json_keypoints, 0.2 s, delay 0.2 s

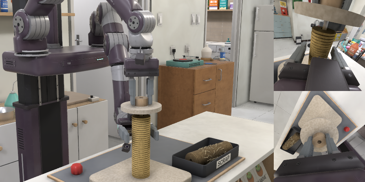R 553 -183 269, 1 1 -100, -70 -72 -1, 39. L 557 -185 158, 80 -61 -1, -61 -80 0, 80. Base. Camera 1158 -997 508, -59 78 -20, 79 61 0
{"right": {"points": [552.2, -183.6, 388.6, 573.4, -161.8, 268.8, 532.2, -204.1, 268.4]}, "left": {"points": [461.3, -112.1, 159.1, 526.6, -224.3, 158.3, 586.9, -145.1, 158.3]}, "base": [0.0, 0.0, 0.000]}

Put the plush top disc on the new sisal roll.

{"right": {"points": [552.0, -183.6, 379.0, 569.4, -165.9, 259.2, 536.2, -200.0, 258.8]}, "left": {"points": [461.1, -111.9, 159.4, 526.4, -224.2, 158.5, 586.7, -145.0, 158.4]}, "base": [0.0, -0.1, 0.000]}
